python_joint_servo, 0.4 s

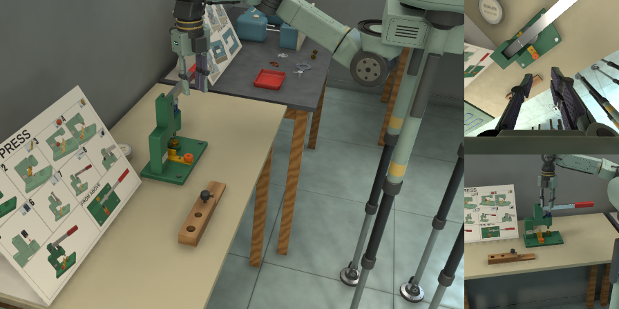R joints 15 112 -80 83 -64 100 111, 671 287 243, -7 5 -100, -60 -80 0, 34. Torso joints 620. Base. Camera 299 1324 788, 20 -80 -57, -96 -27 4
arm.servo_j([0.259, 1.959, -1.391, 1.457, -1.113, 1.748, 1.937])
arm.gripper.move(0.034)
torso.move(0.620)
base.move(0.000, 0.000, 0.000)

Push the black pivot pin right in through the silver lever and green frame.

arm.servo_j([0.149, 1.975, -1.402, 1.467, -1.178, 1.760, 1.743])
